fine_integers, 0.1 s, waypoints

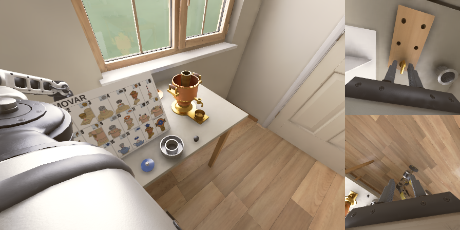R 320 -320 364, 0 0 -100, -73 -68 0, 42. L 136 673 41, 0 0 -100, 26 97 0, 29. Base. Head 40 45. Camera 102 53 526, 54 46 -70, 65 -76 0
31977,-31977,36407,-28755,12587,64,4170,13610,67332,4070,4087,31142,16,2855,0,0,0,7030,7795

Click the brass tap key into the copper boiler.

32014,-31932,36392,-28688,12724,122,4170,13617,67327,4108,4117,31139,29,2855,16,-11,-2,6964,7786
